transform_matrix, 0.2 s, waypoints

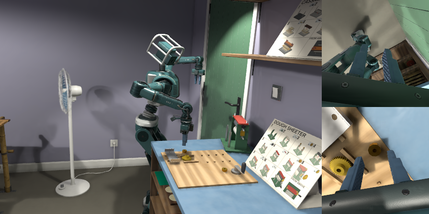R 204 -518 76, 0 0 -100, 19 98 0, 42. L 329 358 319, 0 0 -100, 86 -52 -1, 27. Base. Camera 129 -1989 630, -5 97 -23, 100 6 4
right matrix: -0.982 0.186 0.002 0.204 0.186 0.982 0.003 -0.518 -0.001 0.004 -1.000 0.076; gripper: 0.042
left matrix: 0.517 0.856 -0.005 0.329 0.856 -0.517 0.003 0.358 0.000 -0.006 -1.000 0.319; gripper: 0.027
base: 0.000 0.000 0.000

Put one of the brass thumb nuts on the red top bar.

right matrix: -0.982 0.187 0.002 0.205 0.187 0.982 0.003 -0.520 -0.002 0.003 -1.000 0.047
